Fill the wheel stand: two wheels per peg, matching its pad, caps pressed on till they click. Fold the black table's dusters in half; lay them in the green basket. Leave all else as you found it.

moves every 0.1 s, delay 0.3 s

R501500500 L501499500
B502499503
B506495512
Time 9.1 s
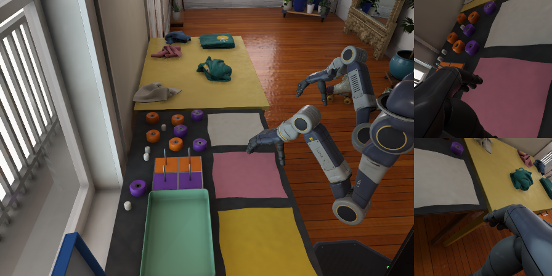C536 R614661542500600500425500567096t515488623i521606624m504606625r487607622l472604602e639657468 L559677472500600500574500433096t515512623i521394624m504394625r487393622l472396602e615683418

B512491524
B518487535
R501500502 B524483545
B530479554
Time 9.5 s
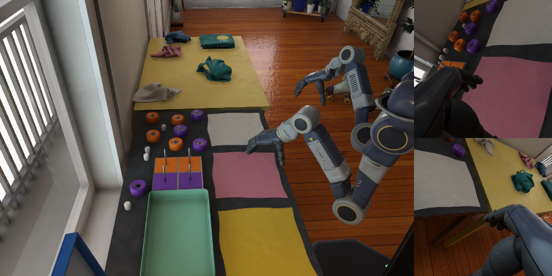C536 R610661542500600500423500564096t515488623i521606624m504606625r487607622l472604602e637657470 L557677470500600500577500436096t515512623i521394624m504394625r487393622l472396602e615682419

B534477562
B537475569
B539474573
B541473576
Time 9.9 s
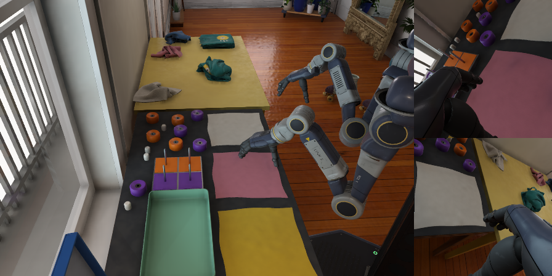C536 R590661547500600500414500551096t515488623i521606624m504606625r487607622l472604602e629657479 L550677467500600500586500449096t515512623i521394624m504394625r487393622l472396602e614682425

B541473577
B541473576
B539474572
B536476568
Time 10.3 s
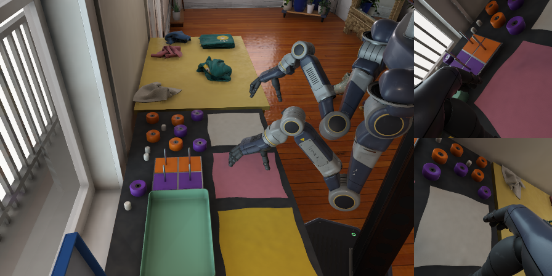C536 R561661546500600500404500529096t515488623i521606624m504606625r487607622l472604602e614657488 L540677459500600500596500470096t515512623i521394624m504394625r487393622l472396602e613682433

B533478562
B528480553
B523484544
B518488534
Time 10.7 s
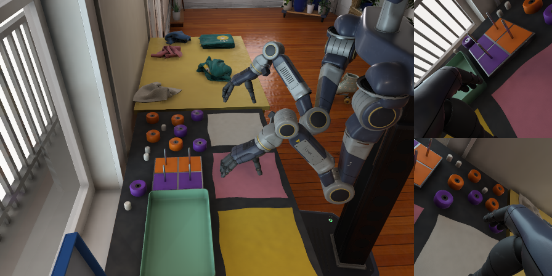C536 R535661539500600500400500509096t515488623i521606624m504606625r487607622l472604602e599657494 L533677450500600500600500491096t515512623i521394624m504394625r487393622l472396602e610683440

R502499499 B512491522
B505495510
hold
hold
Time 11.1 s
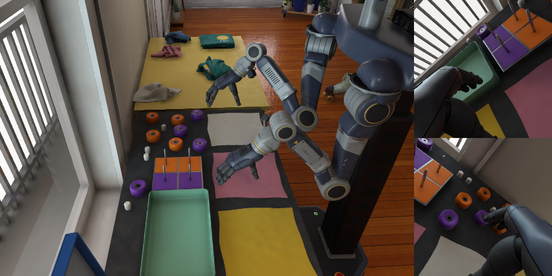C536 R522661533500600500400500498096t515488623i521606624m504606625r487607622l472604602e592657496 L530677444500600500600500502096t515512623i521394624m504394625r487393622l472396602e608683443

hold
hold
hold
hold
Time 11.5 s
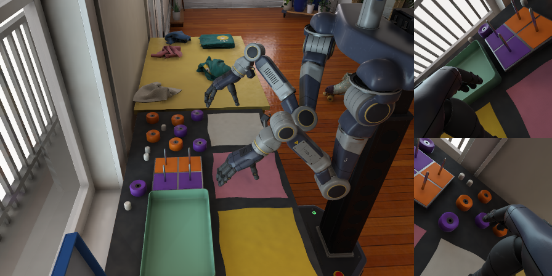C536 R522661533500600500400500497096t515488623i521606624m504606625r487607622l472604602e591657496 L531677444500600500600500502096t515512623i521394624m504394625r487393622l472396602e608683443

hold
hold
B506500500
B518499501
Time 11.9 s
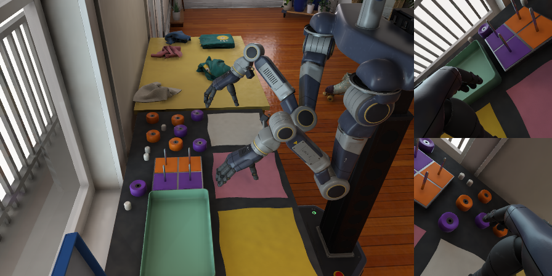C536 R522661533500600500400500498096t515488623i521606624m504606625r487607622l472604602e591657496 L530677444500600500600500502096t515512623i521394624m504394625r487393622l472396602e607682443

B531498503
B539498504
B540498503
B533499502
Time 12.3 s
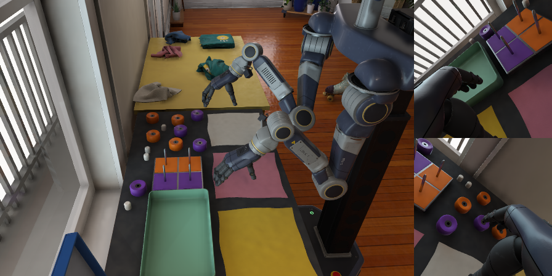C536 R516660533499600500400499497096t515488623i521606624m504606625r487607622l472604602e584657496 L524676444500600500600500503096t515512623i521394624m504394625r487393622l472396602e600682443

B520499502
hold
hold
hold
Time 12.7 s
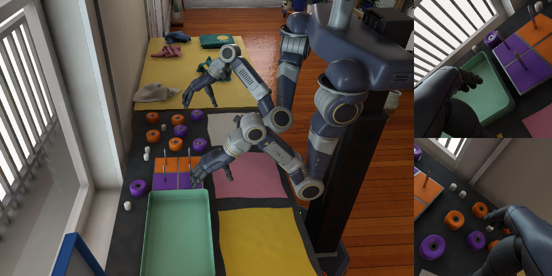C536 R499662532501600500400501496096t515488623i521606624m504606625r487607622l472604602e570657496 L508678443501600500600499503096t515512623i521394624m504394625r487393622l472396602e587683443

hold
hold
hold
hold
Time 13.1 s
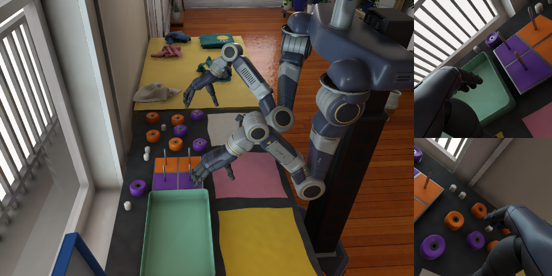C536 R501661532500600500400500496096t515488623i521606624m504606625r487607622l472604602e570657496 L510677443500600500600500504096t515512623i521394624m504394625r487393622l472396602e587682443

hold
hold
hold
hold
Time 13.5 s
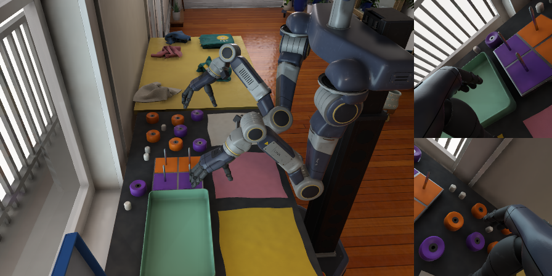C536 R500661532500600500400500496096t515488623i521606624m504606625r487607622l472604602e570657496 L510677443500600500600500504096t515512623i521394624m504394625r487393622l472396602e587683443

Ri501500500r500494501l500499500
Ri502500500m501500500r500467498l502482507
Rm502500500r502438474l505451500
Ri502500500m502500500r502445453l507438474
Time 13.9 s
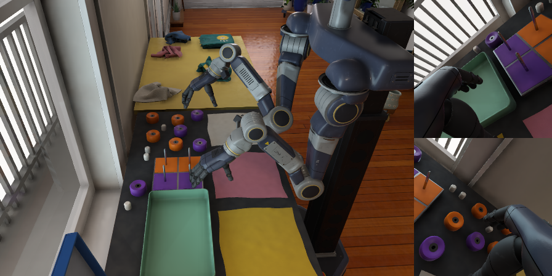C536 R500661532500600500400500496096t515488623i521606624m504606625r487606622l472604602e570657496 L509677443500600500600500504096t515512623i521394624m504394625r487393622l472396602e587682443

Rr503470452l505457455
Rl503484459
Rl500499480
hold
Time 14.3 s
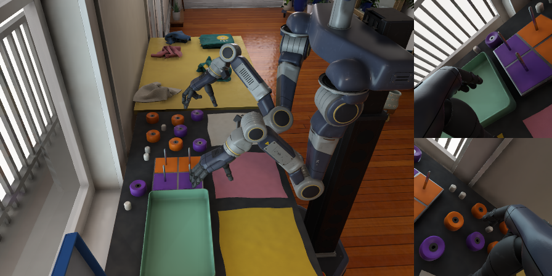C536 R500661532500600500400500496096t515488623i524605624m506606625r490541579l478539581e570657496 L509677443500600500600500504096t515512623i521394624m504394625r487393622l472396602e587682443

Rr500500498l501500498
Rl501501499 Li501500500r500507501l500501500
Rr500500498 Li502500500m501500500r500533498l502518507
Rr500500498 Lm502500500r502561474l505549500
Li502500500r502555453l507562474
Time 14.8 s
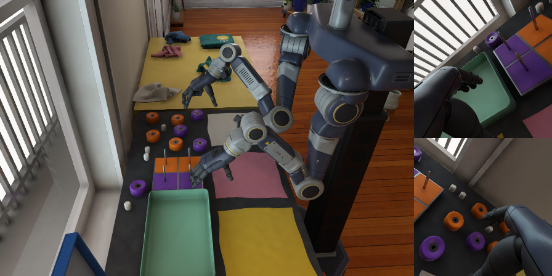C536 R500661532500600500400500496096t515488623i524605624m506606625r490540569l479538560e570657496 L509677443500600500600500504096t515512623i521394624m504394625r487393622l472396602e587682443

Rr500500498 Lr504530452l505543455
Lr502507473l503515461
Ll501500480
Lr500500494
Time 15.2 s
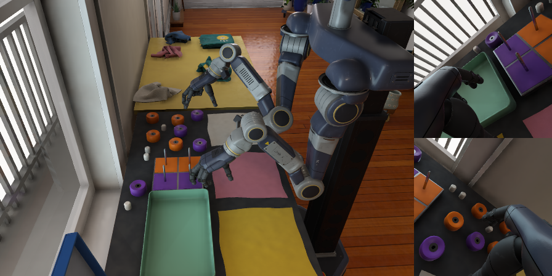C536 R500661532500600500400500496096t515488623i524605624m506606625r490540567l479539560e570657496 L509677443500600500600500504096t515512623i524395624m506394625r490458587l477456591e587682443

R501500500t500507501i500492501m500492500 L498499501500501500500t500493501i500508501m500508500l501500497
R501501500500499500500t500512501m500488500 L493497501500503500500t500488501m500512500l500500498
R501502499500498500500t500508501i500493501m500489500 L486496500500506500500t500492501i500507501m500511500
R500503498500497500500t500506500i500495500m500495500 L478495500500510500500t500494500i500505500m500505500
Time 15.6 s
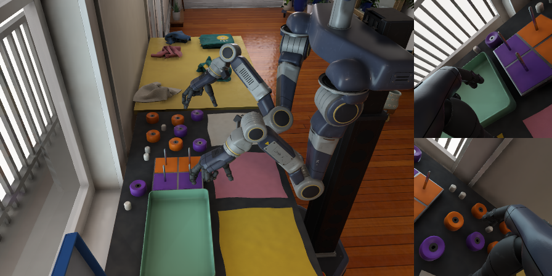C536 R500661532500600500400500496096t515488623i524605624m506606625r490540566l479539560e570657496 L509677443500600500600500503096t515512623i524395624m506394625r490460568l479461561e586682443

R500503497500497500500t500504501i500497500l500500499 L471493500500512500500t500496501i500503500
R501504497500496500500t500512501i500494500m500496500r500501498l500500498 L465491500500514501500t500488501i500506500m500504500r500499498l500500498
R501505496500495500500t500502500i499500500m500499500r500501500l500499500 L462491501500516501500t500498500i499500500m500501500r500499500l501500500
R501505496500495500500t500507500i500497500m500496500r500501499l500500499 L462490501500516501500t500493500i500503500m500504500r500500499l500500499
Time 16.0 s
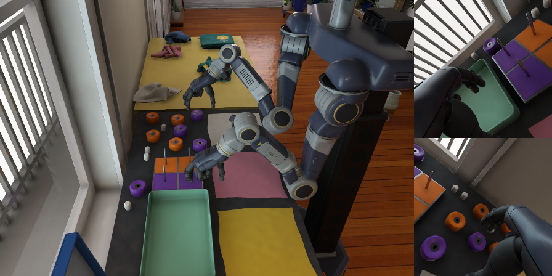C536 R500662531500600500400500493081t515499624i524595626m506594625r490540566l479539560e571658496 L501675444501600500600499492081t515501624i524405626m506406625r490460566l479461559e575680442

R501506495500494500500t500494499i500501500m500501500r500500501l500500501 L463490501500515501500t500506499i500499500m500499500r500500501l500500501
R501507494499493500500 L465491501500515501500
R500508494499493501500 L468493503500514501500r500500501
R500508494500493501500t500498500 L470496505500512501500t500502500
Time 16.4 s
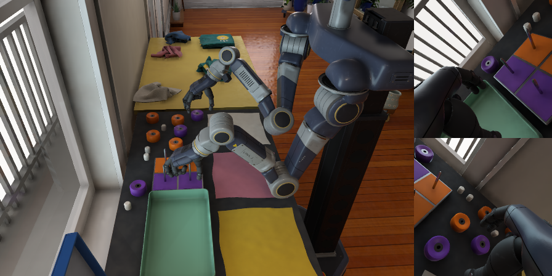C536 R500665529500600500401500486070t515506625i523592626m506591625r490541565l478539559e572660498 L484671444500600500595500468071t515494625i523408626m506409625r490460565l479461559e559674439

R501508494500493500500 L471499508500512500500
R501508494500493500500 L471501512500512501500
R500508494500493500500 L469503516500512501500
R500508494500493500500 L467505519500512501500
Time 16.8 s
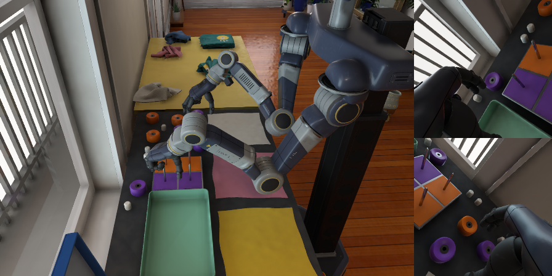C536 R500668526500600500403500475078t515500624i524593626m506593625r490540566l478539560e574662499 L470669446500600500586500450078t515500624i524407626m506407625r490460566l479461559e547665437

R501507495500493500500 L467506519500512501500
R501506496500494500500 L470508518500512501500
R501506496499495500500 L475512515500510501500
R501505496499495500500e500499499 L482519511500507501500
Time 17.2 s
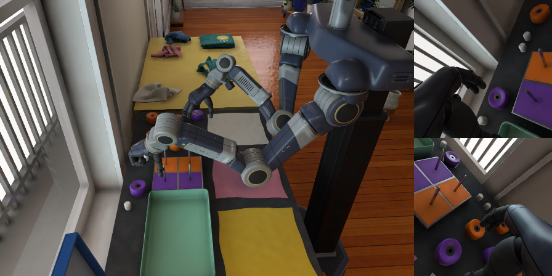C536 R499672523500600500406500465077t515500624i524593626m506593625r490540566l478539560e575664501 L455671453501600500575500434077t515500624i524407626m506407625r490460566l479461559e538656438

R501504496500496500500 L490524507500504501500
R501503497500497500500 L497526503500502501500
R501502498500497500500 L500524501
R501501499 L501518501
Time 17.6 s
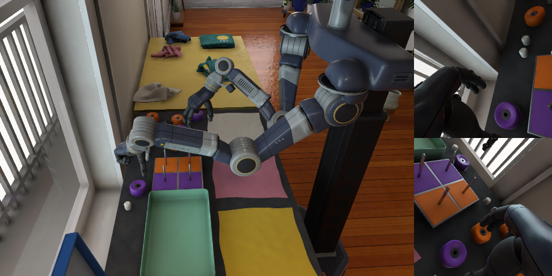C536 R499675521500600500410500457077t515500624i524593626m506593625r490540566l478539560e576664501 L445678459501600500565499424077t515500624i524407626m506407625r490460566l479461559e533649439

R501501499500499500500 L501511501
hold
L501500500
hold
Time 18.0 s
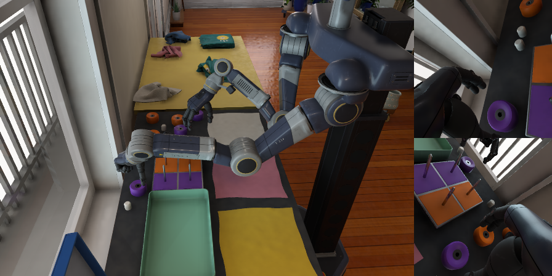C536 R499676520500600500411500454077t515500624i524593626m506593625r490540566l478539560e576664501 L444688459500600500565500424077t515500624i524407626m506407625r490460566l479461559e534651439

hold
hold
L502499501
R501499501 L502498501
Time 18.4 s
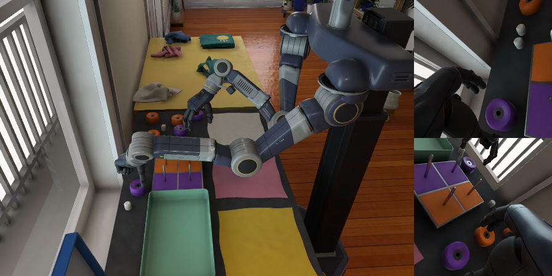C536 R499676520500600500411500454077t515500624i524593626m506593625r490540566l478539560e576664502 L444688459500600500565500424077t515500624i524407626m506407625r490460566l479461559e534651439

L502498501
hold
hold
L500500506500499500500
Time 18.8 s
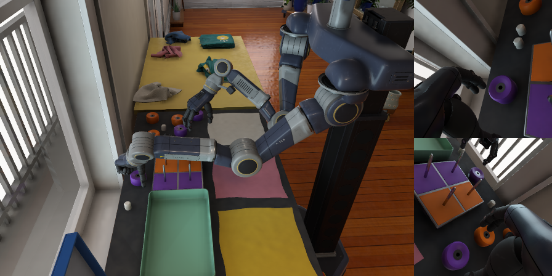C536 R499676520500600500411500454077t515500624i524593626m506593625r490540566l478539560e576664502 L444688459500600500565500424077t515500624i524407626m506407625r490460566l479461559e534652439

L499500513500497500500
L499501519500496500500
L498501522500495500500
L498501521500495500500
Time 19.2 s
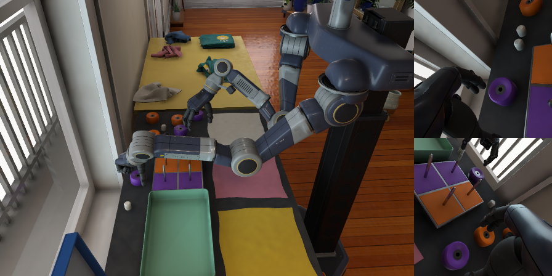C536 R499676520500600500411500454077t515500624i524593626m506593625r490540566l478539560e576664502 L444688462500600500566500425077t515500624i524407626m506407625r490460566l479461559e534652441

L499501517500497500500
L499504511500498501500
L500507507500498501500
L501509504500499500500
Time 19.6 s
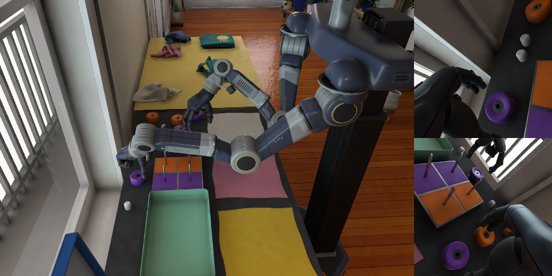C536 R499676520500600500411500454077t515500624i524593626m506593625r490540566l478539560e576664502 L443689470500600500571500429077t515500624i524407626m506407625r490460566l479461559e535652445

L501509502
L501505500
hold
hold
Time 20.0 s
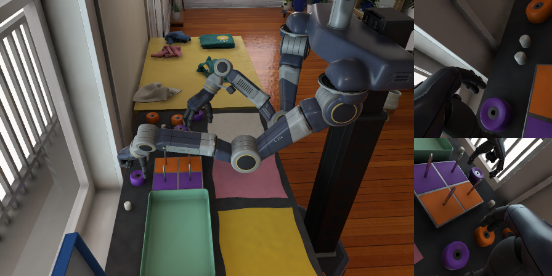C536 R499676520500600500411500454077t515500624i524593626m506593625r490540566l478539560e576664502 L443693472500600500572500431077t515500624i524407626m506407625r490460566l479461559e535653446

hold
L501504500
L501509500
L501512501
L501512501
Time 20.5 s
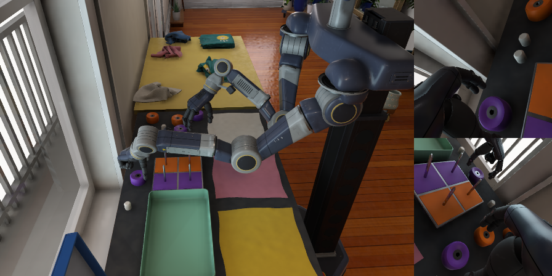C536 R499676520500600500411500454077t515500624i524593626m506593625r490540566l478539560e576664502 L443694472500600500572500431077t515500624i524407626m506407625r490460566l479461559e535654446

L501511500
L501508500
L501504500
hold
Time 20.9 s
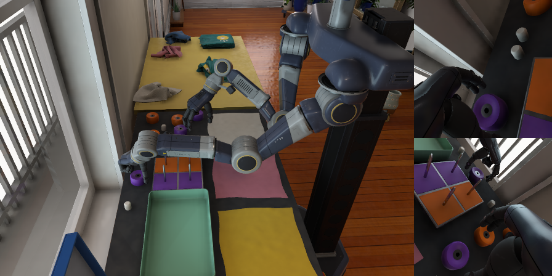C536 R499676520500600500411500454077t515500624i524593626m506593625r490540566l478539560e576664502 L443699472500600500572500430077t515500624i524407626m506407625r490460566l479461559e536654446

hold
Lt500496500i500503500m500504500
Lt500488500i500511500m500512500
Lm500512500
Lt500489500i500510500m500511500
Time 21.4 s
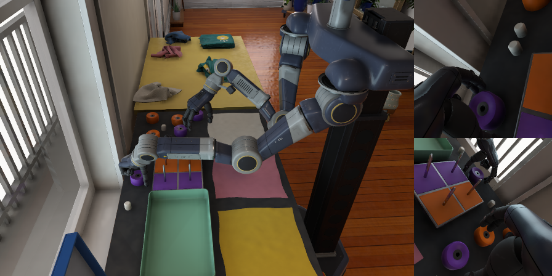C536 R499676520500600500411500454077t515500624i524593626m506593625r490540566l478539560e576664502 L443701472500600500572500430076t515499625i524408626m506408625r490460566l479461559e536654446

Lt500497500i500504500m500505500
Lt500502500i500505500m501500500
Lt500496499i500502499m500503499
Lt501488499i500504500m500506499r500500497l500500498
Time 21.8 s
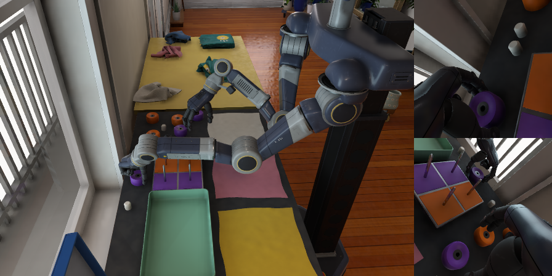C536 R499676520500600500411500454077t515500624i524593626m506593625r490540566l478539560e576664502 L443701472500600500572500431054t515489625i524420626m506420626r490460566l479461559e536654446

Lt501481498i499506499m500508498l501500497
Lt501483498r500500497
Lt501482498i499510499m500511498r500500497l501499498
Lr500500497l501500498
Lr500500497l500500498
